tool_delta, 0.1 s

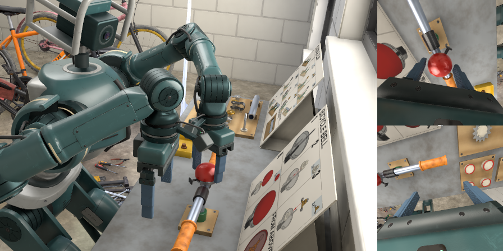R -28 472 687, 0 100 0, -23 0 -97, 110. L 79 544 895, 1 100 -1, -64 1 77, 66. Base. Camera 656, 3 43 90, 100 -6 0

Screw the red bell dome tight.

R500500500 L500500500499499473500 B500500500
